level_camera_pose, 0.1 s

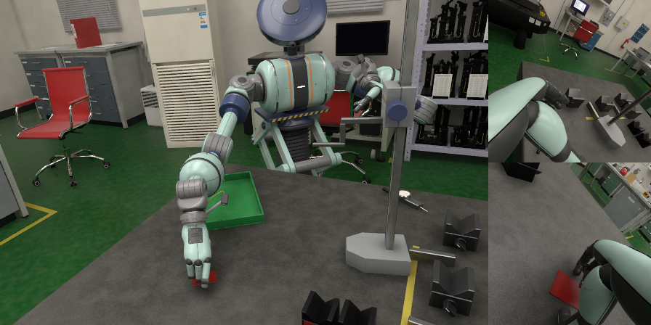R -153 617 677, -5 100 0, 12 1 -99, 34, tips 15 13 110, 15 80 110, 6 44 74, -10 40 66. L 380 365 1073, -53 51 -68, -83 -14 54, 96, tips 15 12 123, 21 -106 124, 4 -106 125, -13 -107 122. Camera 617, -4 42 91, 100 9 0
R462654419495600500512501401034t500500500i500500500m500500500r500500500 L595591518447551432417486554096t500500500i500500500m500500500r500500500

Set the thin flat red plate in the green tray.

R462656419495600501512501401027t501505496i501496497r500501500
